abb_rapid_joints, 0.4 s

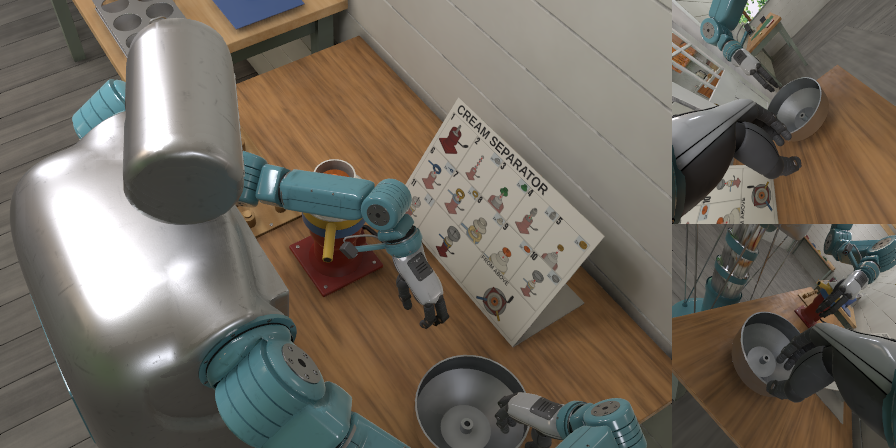R joints 42 48 -49 68 100 -81 -99, 421 -320 139, -1 2 -100, -22 98 3, 30, tips 15 24 124, 22 70 125, 4 69 125. L joints 35 9 -52 92 46 -70 -25, 394 -57 171, 0 -1 -100, -20 98 -1, 30, tips 15 -24 124, 21 -69 125, 4 -69 125. Torso joints 398. Base. Camera -66 -584 1333, 30 53 -80, 86 -50 -1
T_ROB_R: MoveAbsJ [41.8,48.0,-48.6,68.0,99.7,-80.9,-99.2], vmax, fine, tool0;
T_ROB_R: g_MoveTo 30.3;
T_ROB_R: Set_thumb [15.0,24.2,124.4];
T_ROB_R: Set_index [21.5,69.7,125.1];
T_ROB_R: Set_middle [3.6,69.4,125.1];
T_ROB_L: MoveAbsJ [35.0,9.0,-52.0,92.4,46.2,-70.0,-25.4], vmax, fine, tool0;
T_ROB_L: g_MoveTo 30.0;
T_ROB_L: Set_thumb [15.1,-24.2,124.0];
T_ROB_L: Set_index [20.9,-68.9,125.2];
T_ROB_L: Set_middle [4.0,-69.5,125.2];
Set_torso [398.2];
Set_base [0.0,0.0,0.0];

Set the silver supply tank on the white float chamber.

T_ROB_R: MoveAbsJ [41.8,46.8,-48.9,64.6,99.0,-81.4,-103.0], vmax, fine, tool0;
T_ROB_R: g_MoveTo 30.7;
T_ROB_R: Set_thumb [15.2,23.8,124.4];
T_ROB_R: Set_index [21.5,69.8,125.1];
T_ROB_L: MoveAbsJ [33.4,-1.0,-58.1,80.7,37.3,-61.4,-21.0], vmax, fine, tool0;
T_ROB_L: g_MoveTo 30.4;
T_ROB_L: Set_thumb [15.0,-23.9,124.1];
T_ROB_L: Set_index [20.9,-69.1,125.2];
T_ROB_L: Set_middle [4.0,-69.7,125.3];
Set_base [0.0,0.2,0.0];
